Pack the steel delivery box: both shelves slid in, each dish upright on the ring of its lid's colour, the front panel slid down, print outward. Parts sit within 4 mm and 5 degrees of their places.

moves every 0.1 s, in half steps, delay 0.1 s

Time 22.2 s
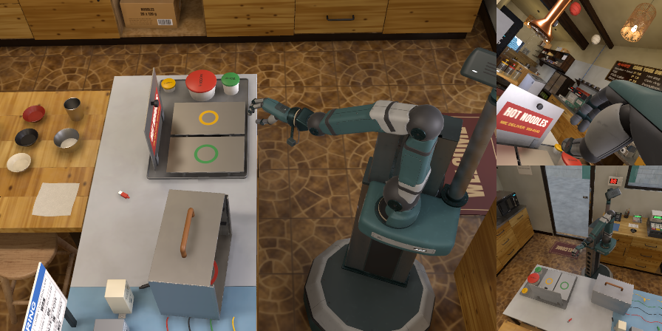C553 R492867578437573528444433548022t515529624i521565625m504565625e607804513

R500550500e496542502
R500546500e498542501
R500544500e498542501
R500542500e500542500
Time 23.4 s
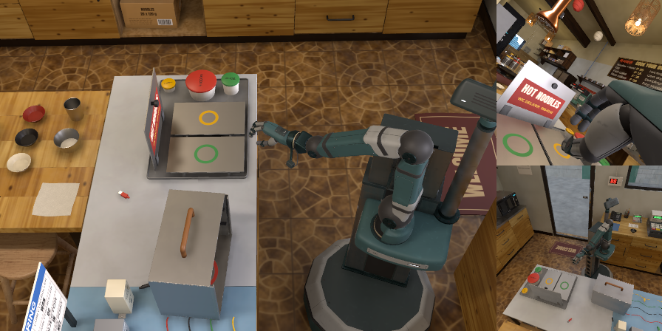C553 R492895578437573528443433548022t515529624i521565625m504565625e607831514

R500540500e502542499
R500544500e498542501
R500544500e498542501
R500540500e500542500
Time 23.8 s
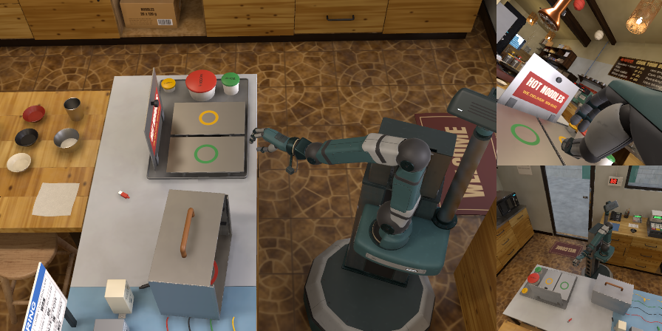C553 R492904578437573528443433548022t515529624i521565625m504565625e607840514

R500538500e502542499
R500540500e500542500
R500542500e500542500
R500542500e500542500
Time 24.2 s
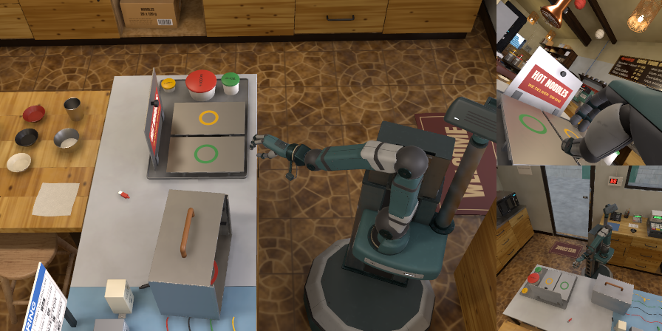C553 R492913578437573528444433548022t515529624i521565625m504565625e607849514

R500534500e504542498
R500526500e507538497
R500516500e504524498
hold
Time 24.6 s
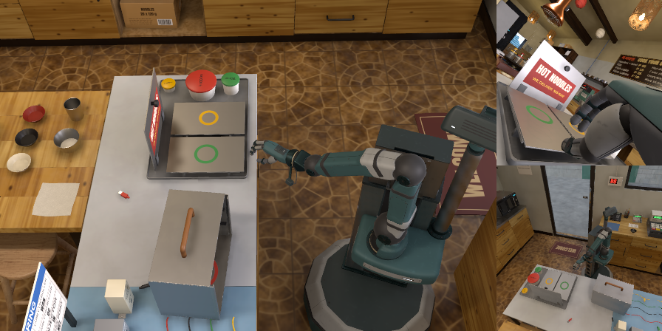C553 R492920578437573528443433548022t515529624i521565625m504565625e608857513

hold
hold
hold
R487522502505498502500
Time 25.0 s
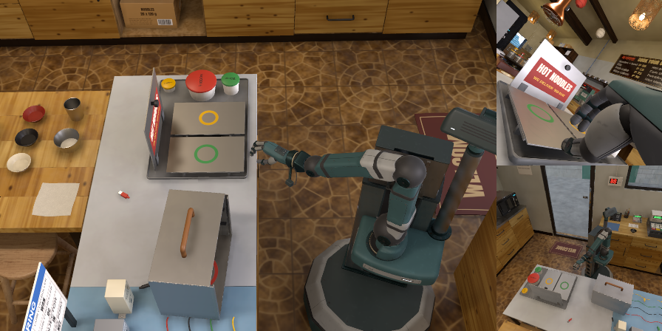C553 R492920578437573528444433548022t515529624i521565625m504565625e608857513

R473542504512496501500
R463552506513494500500
R464550504512496503500
R469540506508496503500
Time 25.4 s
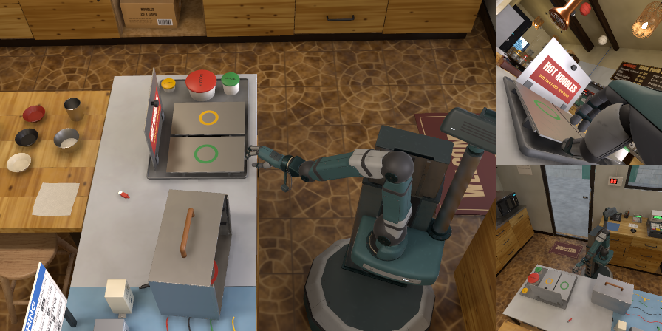C553 R485930580436569533443428540022t515529624i521565625m504565625e596858520

R473526508505498502500
R477516508
R479514508
R479512508t500499500
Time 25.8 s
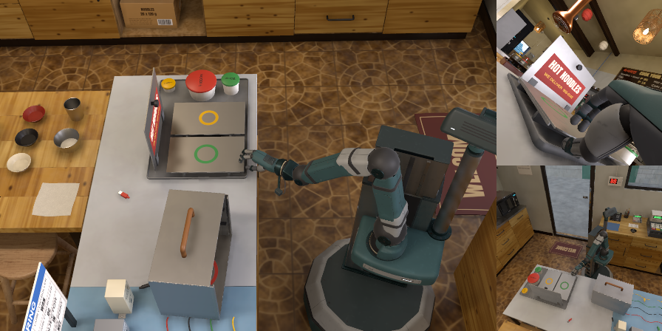C553 R480934581435568534443427537019t515531624i521565625m504565625e589860524

R480510509501500502500
R484508508503500505500t499496501
R487504506503500507500t499495501
R488504503505500506500t499495501
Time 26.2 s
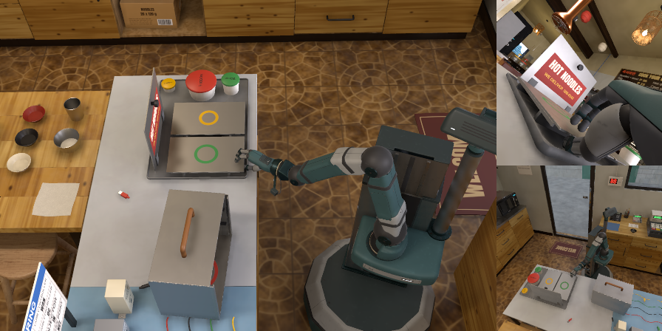C553 R476935583433565534445424536020t515530624i521565625m504565625e585861526

R490504502505500506500t499495501
R491504504503500507500
R491506504503500507500
R493506503503500505500t500496500
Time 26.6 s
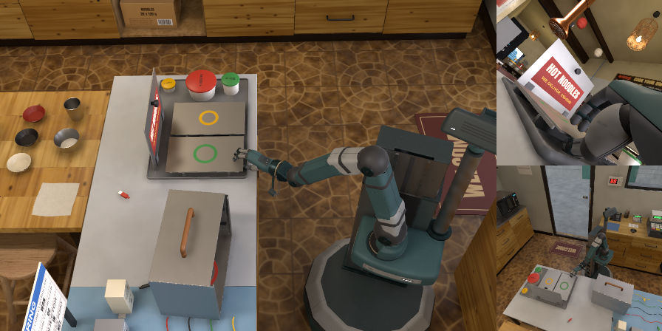C553 R475934584430561536449421534022t515529625i521565625m504565625e582862528

hold
Rt500496500
hold
Rt500498500i500495500m500495500
Rt500499500
Ri500495500m500494500
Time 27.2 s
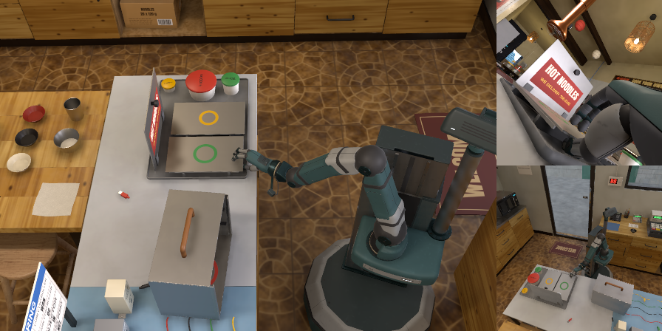C553 R474934584429560536450420533018t515529624i521563625m504563626e581862528

Ri500495500m500494500
Ri500495500m500494500
Ri500495500m500494500
Ri500495500m500499500
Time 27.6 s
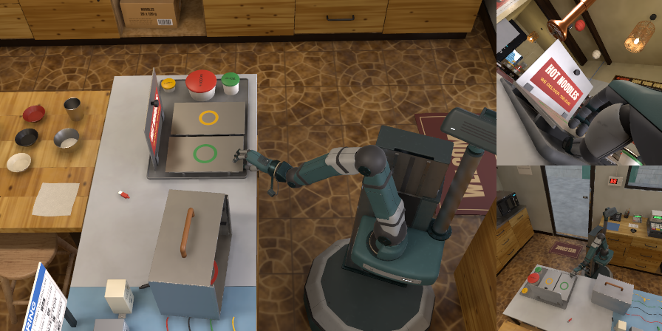C553 R474934584429560537450420533012t515530624i521557626m504557626e581862528

Ri500494500m500500499
Rt500506499i500497498m500496498
Rt500507499i500497498m500495498
hold
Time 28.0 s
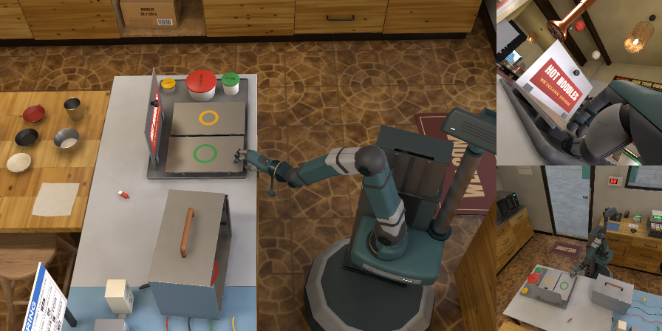C553 R474934584429560537450420533010t515530624i521554626m504556626e581862528

Rt501506499
Rt501506499i499496499m500494498
Rt501508498i499496498
Rt502509498i499495498
R500502500
R500500500500500500500t502511497i500495498m501493497
R500498500501500502500
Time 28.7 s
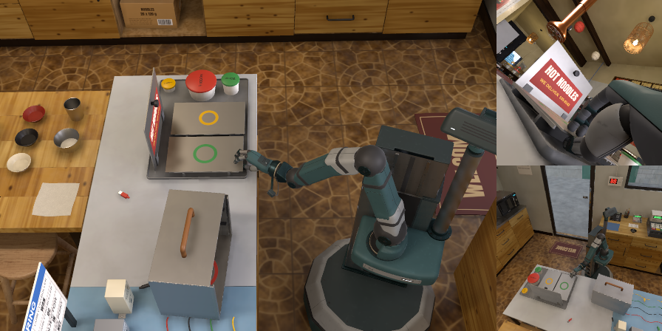C553 R474934584428559537450420533008t515531624i521553625m504556626e581863529

Rt502512496i500494497m501492496
R501496502499500503500
R501496502499500503500t501513496i499493497m500491496
R503496501501500502500
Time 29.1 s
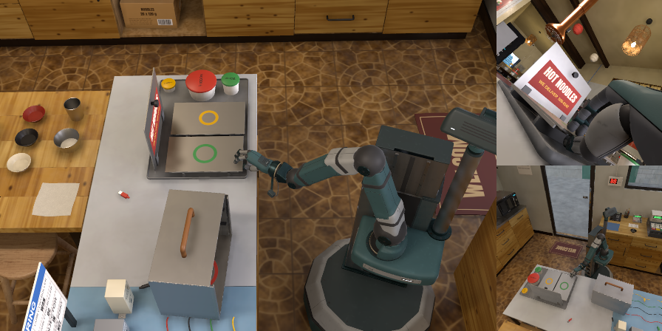C553 R474934584427557538452418532005t516533623i521552624m504556626e580863529

R504496500501500502500t501514496i499492497m500490495
R513498500501502502500
R525498501t502515495i500491497m501490495
R540498501501504502500t503516495i500491496m501490495
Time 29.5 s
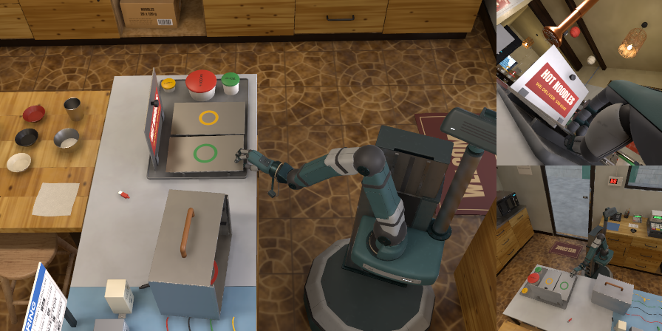C553 R476933584426555539455416531004t515534623i520551624m504555626e581862528

R549498501502506504500t503517494i499490496m501490495
R554496501502506504500
R554496501501506502500t503519493i499490495
R552498502501506502500t503519493i499488494m501491495
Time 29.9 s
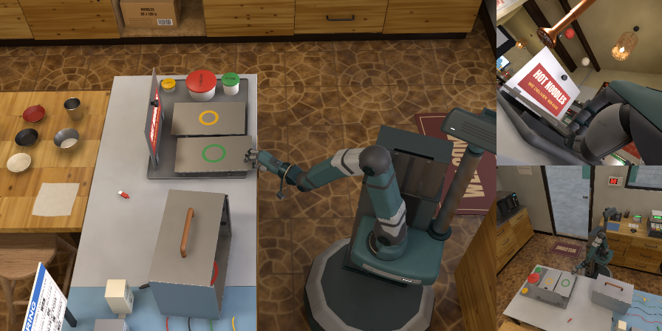C553 R486932584425551543458414530002t515535623i520551624m504553625e587860526

R544498504501506502500t503520493
R526498503t503521491
hold
Rt503522491i501488495m499490495
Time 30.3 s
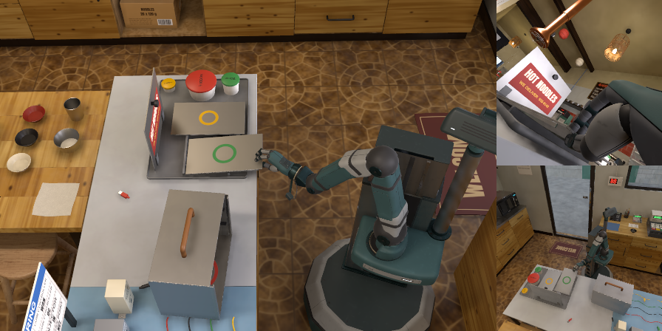C553 R493931584426549545461413531001t515536623i519549623m505553624e590860525

hold
R502502504t503517494i499491496m500492496
Rt501506498i496497498m501497498
Rt500499500i496502500m501501500
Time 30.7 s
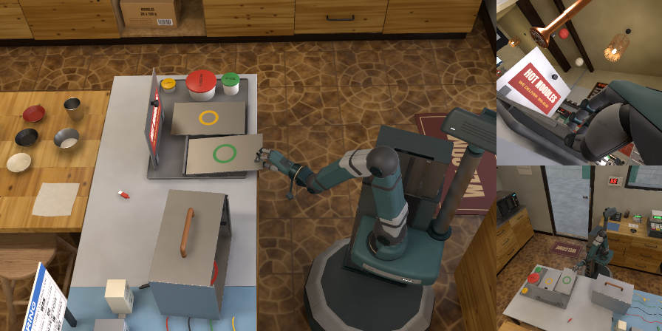C553 R493931584426549546461413531001t515535623i523549624m504553625e590860525

R501502502t500497500i498504500m501503500
Rt500496500i499505500m500506500
Rt500487501i500519501m501516501
Rt500490501i500519501m500514501
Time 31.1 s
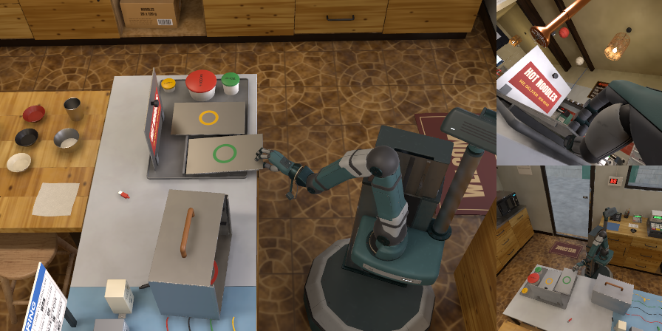C553 R494932584426550545460414531010t515531623i520554624m505558624e590859525

Rt500494501i501514501
Ri501504501
hold
hold
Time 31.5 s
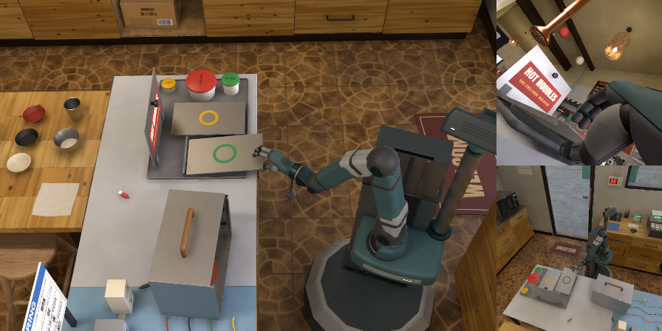C553 R494932584426550545460414531032t515523624i521570626m505570625e590859525

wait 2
R500504500498500501500
R500508500
R496510500498500501500
R491508500497498499500
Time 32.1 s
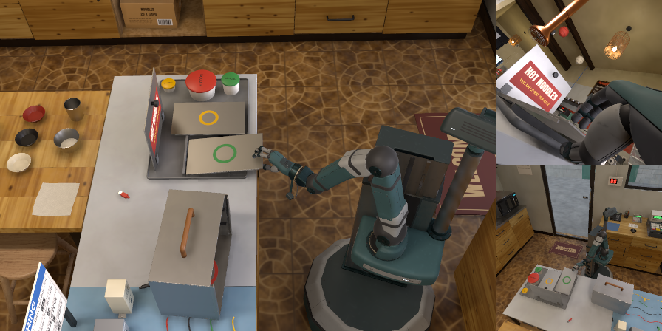C553 R493933584426550545461414532032t515523624i521570626m505570625e589860526

R485504501496498500500
R480502501
R476502500497498499500
R471502500496496500500
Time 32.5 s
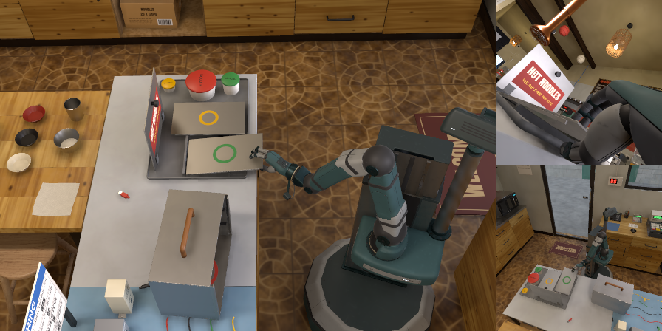C553 R489934584426552542460415534032t515523624i521570626m505570625e586861527

R471502500
R476502500496498502500
R487502500
R496500500
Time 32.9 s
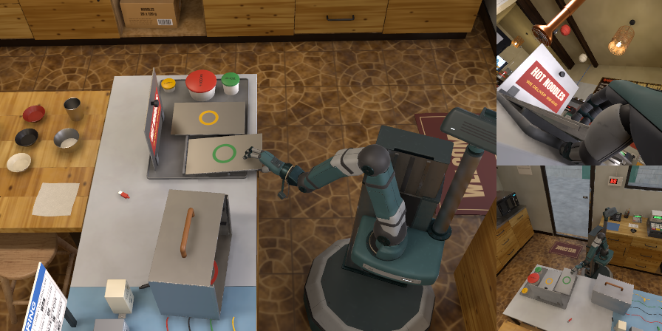C553 R484934584424552539460415535032t515523624i521570626m505570625e584862528

R500500500500500500500
hold
R500498500t500505500i500494500m499495500
R500496500501500502500
R500494500502500504500t500505500i500494500m500495500
R500492500504500503500t500499500i500494500m500494500
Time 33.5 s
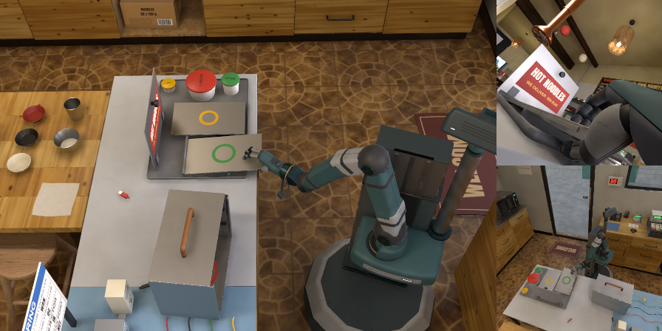C553 R484934584424551539461415535024t515527624i521565626m504566625e583862528

R500490500504500503500i500494500m500495500
R501490502504500503500i500494500m500494500
R499492503504500503500i500494500m500494500
R501492502502500504500i500494500m500494500
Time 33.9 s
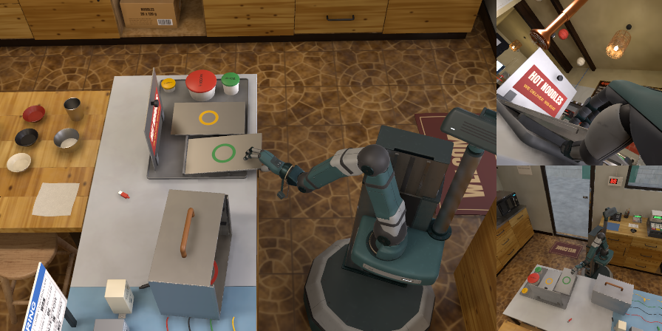C553 R484932584423549541462413533019t515525624i521558626m504559626e583862528

R500492500502500504500i500493499m500494499
R500490500504500503500m500494499
R500492500504500503500t501510498i500495497m500498498
R500492500504500503500t502517496i499493496m500497498
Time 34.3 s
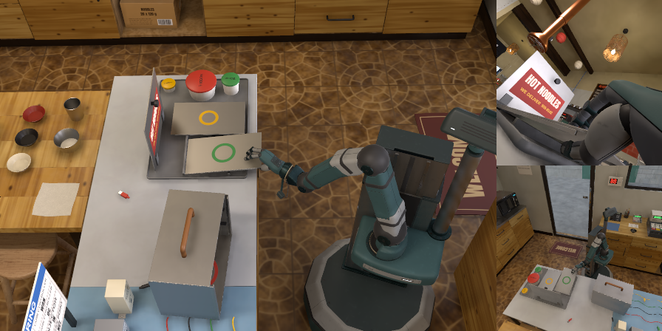C553 R484930584422546542465412531012t515525624i521551625m504553625e583862528

R500492500502500504500t502522494i499490495m501496497
R501490502502500504500i499489495m501494497
R501490502504500503500t502516494i499487494m501493496
R501490502504500503500t502519492i498486493m500492496
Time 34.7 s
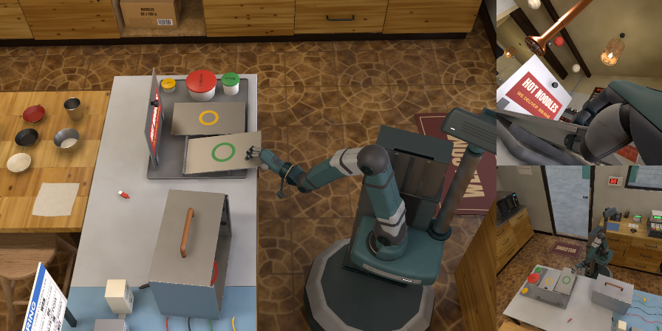C553 R484928584420543543467410529000t515534623i521547623m505551624e583862528

R498492501502500504500m500494497
R499490503502500504500t503523492i499484493m500491497
R501488502504500505500t503523491
R498482501506500508500t503524490i498484492m500491496
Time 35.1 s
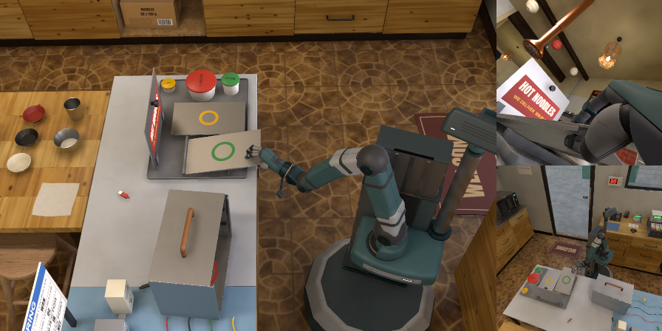C553 R484926585419540544470409527000t515534623i520546624m505550624e583862529

R496476502507500510500
R497470504508500512500
R497466504510500513500
R497464504511500515500
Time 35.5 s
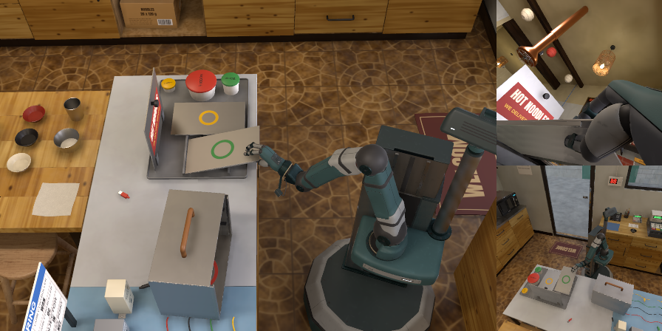C553 R483920585417531546477405522000t514534623i521545624m504549624e582862529

R497462504510500515500
R495454504510500517500
R495448504511500519500
R499436503513500523500t503523491i498483491
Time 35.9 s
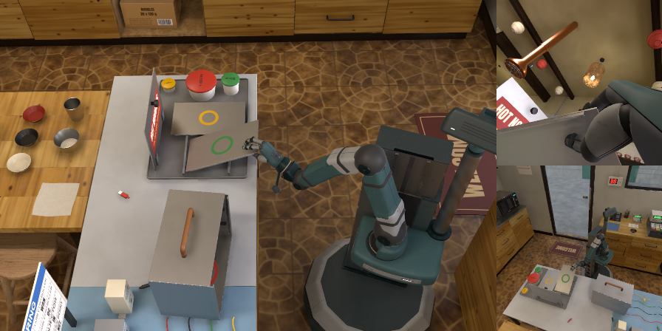C553 R482911586414517548488402514000t515535622i521546624m504549624e581863530

R501422502514500524500
R505408497516500528500
R511402495516498528500
R517398490512498525500
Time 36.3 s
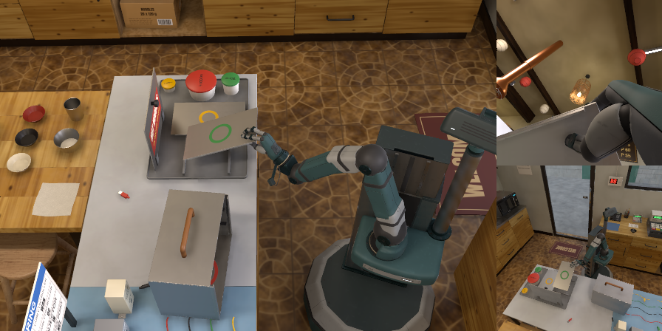C553 R482893586412497548506400504000t514535623i521546624m504550625e584862528

R524398486510498522500
R531398481509498518500
R533398480506498517500
R534398479506496517500
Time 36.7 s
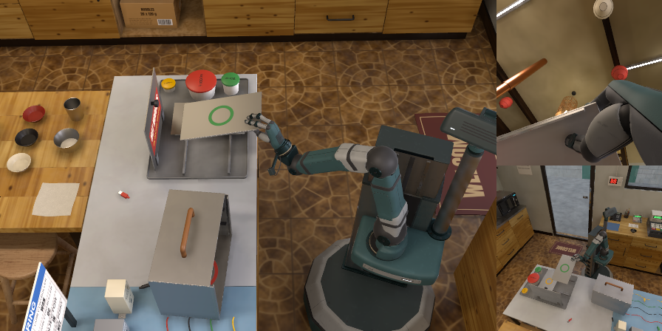C553 R488871582413482546519402498000t514535623i521546624m504550625e594858522

R533402482508498516500
R528420484506498513500
R519442489505498511500
R511468495
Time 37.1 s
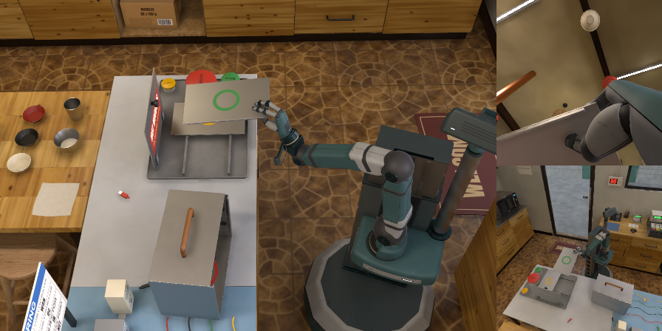C553 R494851578414473544528404495000t514535623i521546624m504550625e602857517

hold
Rt504523491i498482490
hold
B500500501
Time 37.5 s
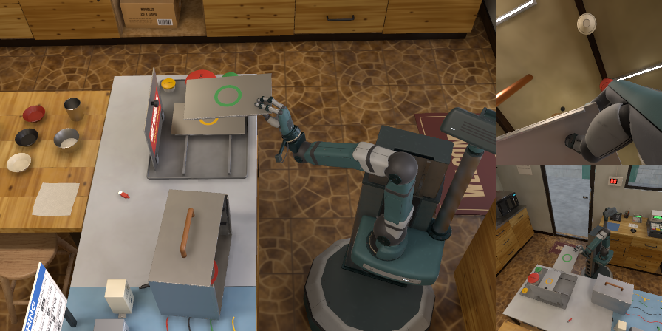C553 R495849578415471543530405495000t514535623i521546624m504550625e602857517

R500498500502500504500 B500500509
B500500525
B500500542
B500500555
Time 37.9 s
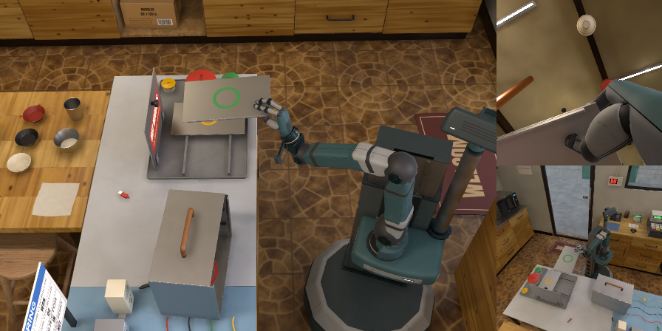C553 R492849572413470539530405496000t514535623i520546624m504550625e602857516

R499498498 B500500564
B499500568
B499500567
B500500560
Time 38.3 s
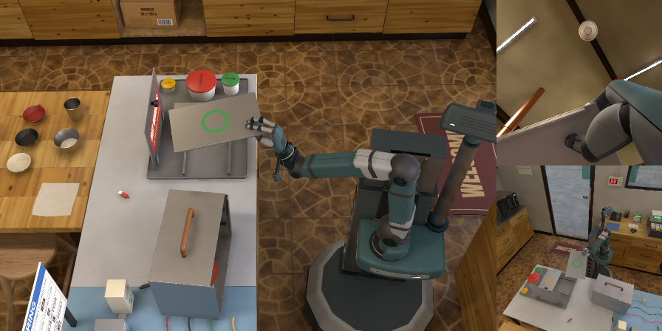C553 R486849549407470522531405502000t514535623i520546624m504550625e605857515

B500500548
B500500533
R501498502 B500500516
R501498502 B497500504
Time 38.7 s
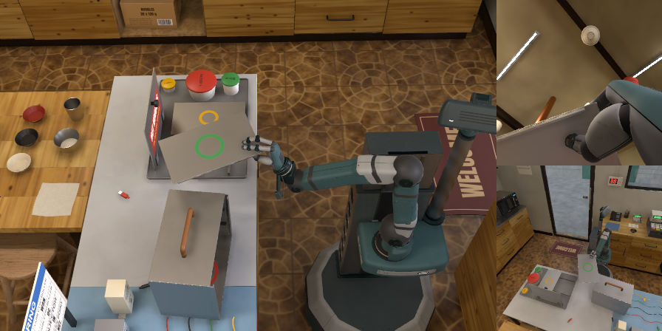C553 R485849532405470510530405506000t514535623i520546624m504550625e606857514

B489500500
B480500501
B472500503
R501500502 B464500504
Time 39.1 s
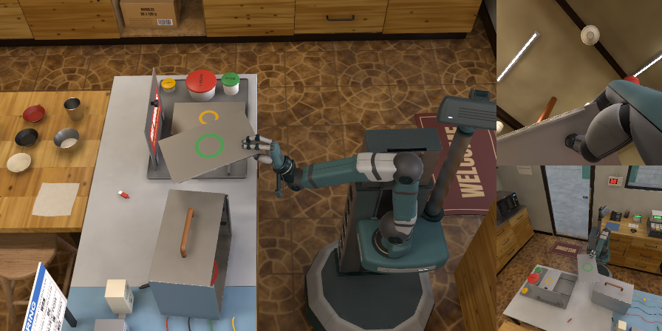C553 R484849538405470509530405506000t514535623i520546624m504550625e606857522

B455500506
B448500507
B443500508
B439499508
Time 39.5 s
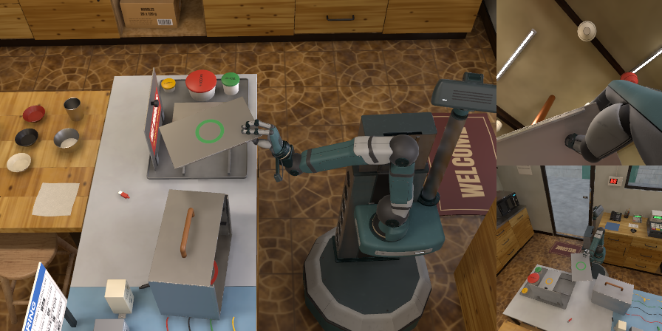C553 R484849556405470508530405506000t514535623i520546624m504550625e606857543

Rt505523492i498481490 B434499509
B431500508
B429500507
B429499510
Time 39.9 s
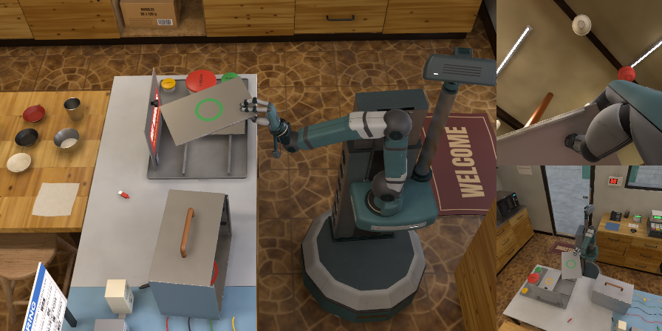C553 R482849581405470506530405507000t514534623i521546624m504549625e604857572

B430499510
B432499508
B434500507
B439500507
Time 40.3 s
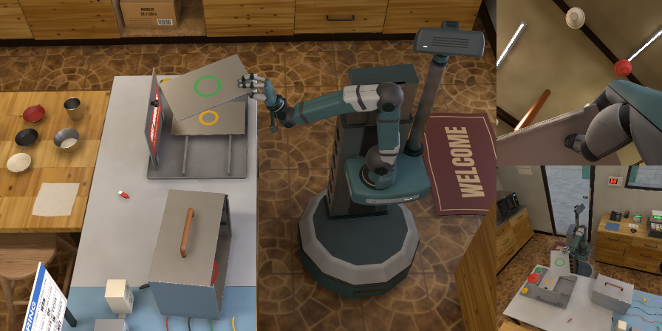C553 R480849607405470503530405508000t514534623i521545624m504549625e602857601

B444500507
B450500507
B457500506
B465500505
